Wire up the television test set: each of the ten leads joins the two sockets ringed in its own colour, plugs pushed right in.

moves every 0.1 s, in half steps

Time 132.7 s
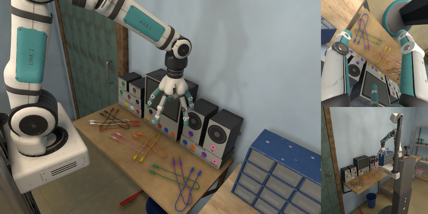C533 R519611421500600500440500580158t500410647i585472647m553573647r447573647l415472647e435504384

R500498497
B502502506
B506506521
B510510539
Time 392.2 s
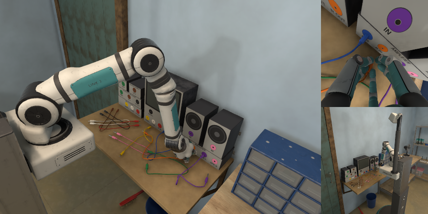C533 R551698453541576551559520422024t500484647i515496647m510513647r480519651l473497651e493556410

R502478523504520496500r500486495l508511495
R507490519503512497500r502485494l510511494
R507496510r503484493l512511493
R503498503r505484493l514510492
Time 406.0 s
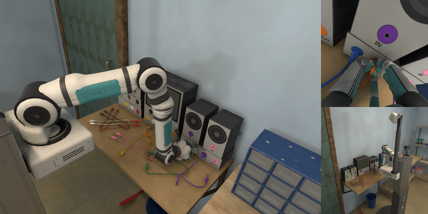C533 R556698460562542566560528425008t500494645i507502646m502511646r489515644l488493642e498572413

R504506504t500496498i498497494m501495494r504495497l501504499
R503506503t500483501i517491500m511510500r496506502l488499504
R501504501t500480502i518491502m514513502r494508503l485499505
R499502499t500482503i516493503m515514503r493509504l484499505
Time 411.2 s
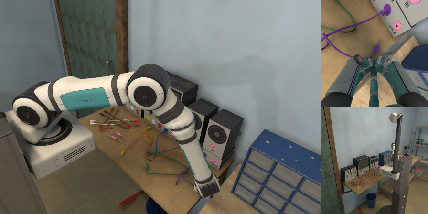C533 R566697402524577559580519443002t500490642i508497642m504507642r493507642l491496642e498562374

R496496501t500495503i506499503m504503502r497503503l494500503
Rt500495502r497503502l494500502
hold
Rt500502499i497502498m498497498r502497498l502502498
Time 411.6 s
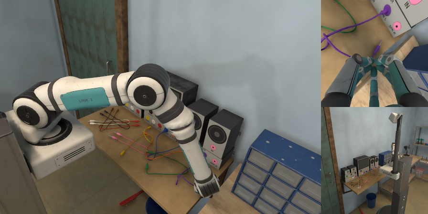C533 R566697402524577559580519443011t500485645i513496645m507510644r491510645l485496644e498562374

Rt500510494i486505491m492488491r509488491l514505491
R500498506t500519488i475508481m485479481r515479481l525508481
R501498516500502500500t500518487i475509478m485478478r516478478l525509479
R505500523t500511493i483507487m489485487r511485487l516507488
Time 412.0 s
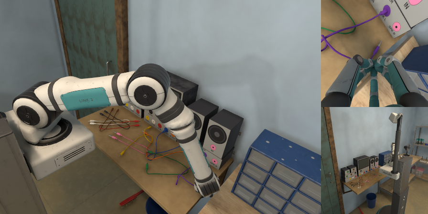C533 R567697403524577559579519442001t500491642i508497642m504506641r494506642l491496641e498562375

R507502527t500504497i492504494m493492494r507492494l508505495
R508504528t500498501i500501499m498498499r503499499l499502500
R508504528500502500500t500494503i507499503m502503503r499503502l493500503
R508504528i506500502m502503502
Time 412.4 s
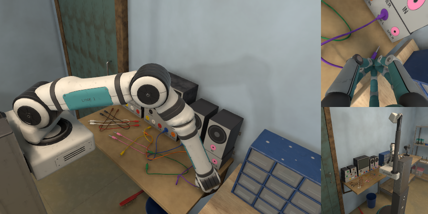C533 R569698409524578558579520441006t500488643i512496643m505508643r492508644l488496643e499564379

R507506527
R507508524t500508495i489504493m493490492r508490492l510504493
R507508521t500517489i476508482m485480482r515481482l523508483
R504510516500502500500t500520486i472509477m483477477r517477477l527509478
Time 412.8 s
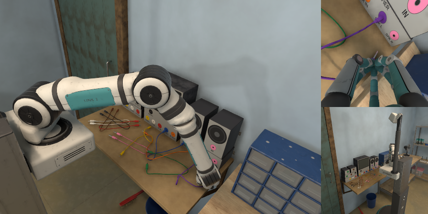C533 R571700415524578558578520441001t500491641i510497641m505506642r494506642l489496641e500566382

R500512508t500513491i479508483m487482482r513482483l520508484
R499512504t500506496i487505491m492488490r508489491l512506491
R499514501t500501500i495503497m497495496r503496497l504504497
R497514500t500494503i504500502m503502501r497503502l495501502
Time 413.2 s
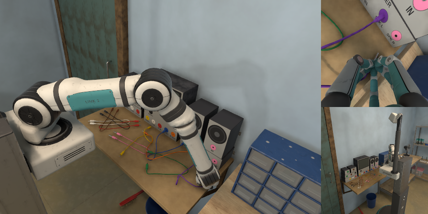C533 R572704416525578558578520441001t500491641i510497642m505506642r494506642l489496641e501569383

R497514500t500493503i506500503m505504502r495504503l493501503
R497514500l494501503
R497516500t500501500i497502498m498496498r497499501l499503501
R496516501t500512493i483506488m489485488r504490493l511508492
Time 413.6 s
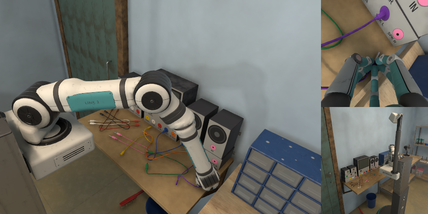C533 R572705416525577558578519441007t500485644i515497644m509510644r497505640l489494641e501571383

Rt500520486i472509477m482476477r509482483l520512482
R497512503t500514491i482507486m487483485r504488491l513511489
Rt500506497i493505495m493490493r500496499l504507497
Rt500499500i502502500m497497498r496503504l496504502
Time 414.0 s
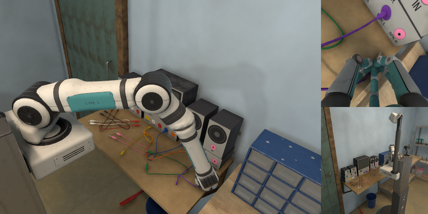C533 R571706416525578558578520441000t500489643i509496641m507507643r498502637l490494639e501571383

Rt500495502i509500504m501503502r493508507l489502506
hold
Rt500503499i498503499m496495497r496504505l501505500
R499508501t500513493i481506488m488484487r503494497l517509489
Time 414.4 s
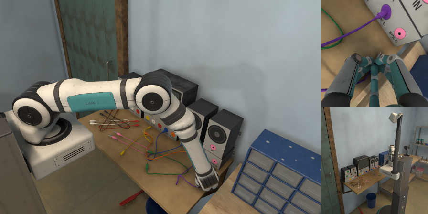C533 R571706416525578558578520441001t500487643i514497643m507509644r499501637l486494643e501572383

R499510501t500521486i470509477m482476476r509487488l528512478
R499510501i474509479l526512479
Rt500518488i475509481r509488489
Rl525513480
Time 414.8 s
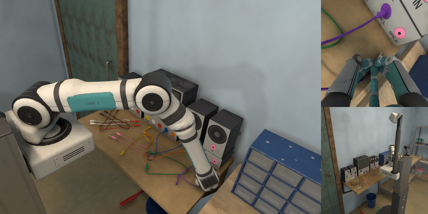C533 R572706416525578558578519440000t500489642i509497641m506508643r499500636l489493642e501572383

Rr509488488
Ri475508480
Rl525513479
Rm484478478
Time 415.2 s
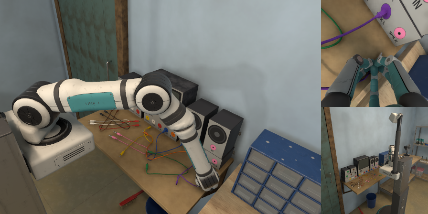C533 R572706416525578558578519441000t500490643i509497641m506508643r499500637l490493643e501572383

Ri475508481r509488488
hold
Rt500517489r509488489l525512480
Ri475508481m484479479r509489489
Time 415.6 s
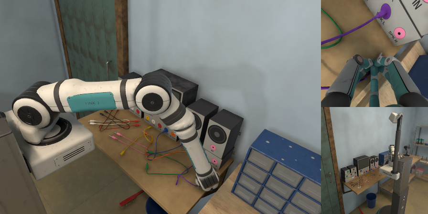C533 R572706416525578558578519441000t500490643i509497642m506508644r499500637l490494643e501572383

Rt500516489i476508482m485479480r508489490l524512481
Rt500515490i478507484m486480482r508490491l523511483
Rt500511493i483506488m488484486r505494495l518510487
Rt500505497i490503495m493491493r500500501l510507494
Rt500499500i499500500m498498498r495507505l501504499
Rt500496502i503499502m500501500r492510507l497503501
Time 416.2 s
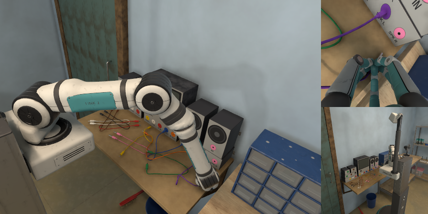C533 R572706416525578558578519441000t500488644i510497643m507510645r500501637l489494644e501572383

Rt500497501i502499501
Rt500501500i498501499m497497498r493508507l500504499
R496508501t500502499i496502498r493507507l502504499
Rt500501499i497501498m497497498
R497506500t500496500i502499500m501502499r490512508l496502500
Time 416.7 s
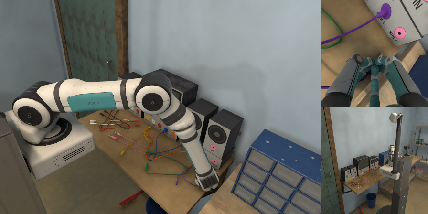C533 R572706416525578558578519440002t500487644i512496644m508511645r500501637l489494644e501572383

R497504500t500490502i510497502m505508501r486517510l490499502
R497502500t500488502i512496502m507510501r484520510l487498502
R496500501t500491502i511497502m506508502r482521511l487498503
R494502500r480522511l488498503
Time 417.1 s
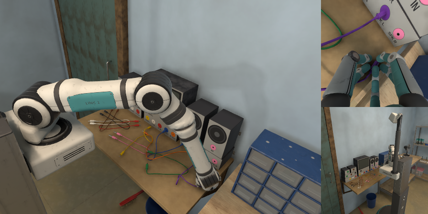C533 R572705417525578558578519441022t500475646i522493646m514519646r498508638l481493645e501571383

R494504500r478523512l489498503
R493502498i501500500r478523511
R492498500r475519510l492499502
R494492500r481511506
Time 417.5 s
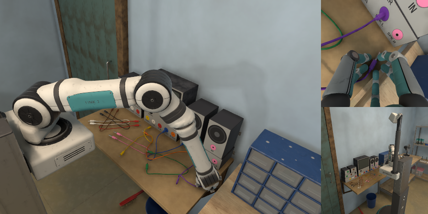C533 R572704416525578558578519441038t500474647i525492647m515521647r486525647l474492646e501570383

R496480499r489504503l494499502
R494472497r493501502l501500501
R496472499r499498500l505501499
Rr507493498
